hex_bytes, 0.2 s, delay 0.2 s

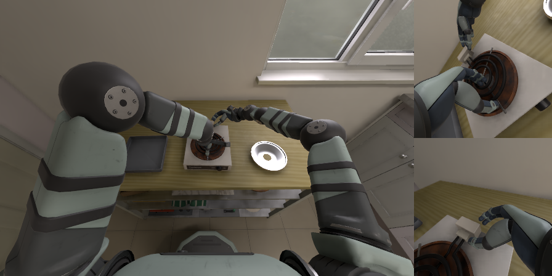R 41 514 537, -75 64 -18, -12 14 98, 41, tips 13 13 105, 20 66 105, 5 67 105, -8 34 56. L 2 523 366, 1 99 -16, -2 -16 -99, 48, tips 13 -9 104, 20 -70 105, 5 -70 105, -8 -34 56. Base. Head 0 50. Camera 608, 0 77 64, 100 0 0

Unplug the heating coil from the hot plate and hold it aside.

7FE80380B800800800AFE80181B8018008288008008018018008008008067F8822800800800AC580080080080180F800800810801800800800800800800800800
